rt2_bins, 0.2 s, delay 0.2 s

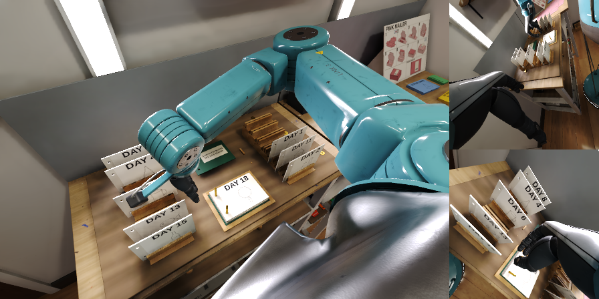R 348 -162 970, -34 -12 -93, 93 -19 -31, 14, tips 15 33 125, 21 61 126, 4 62 125. L 361 330 1055, 0 0 -100, -49 87 0, 96, tips 15 12 123, 21 -106 124, 4 -106 125. Base. Head -42 48. Camera 117 -54 1389, 50 -45 -74, -67 -74 0

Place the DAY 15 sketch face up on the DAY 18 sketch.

0 127 151 114 123 105 128 218 128 128 128 128 128 128 128 128 128 128 128 128 128 128 128 0 128 128 128 128 128 128 128 128 128 128 128 128 128 128
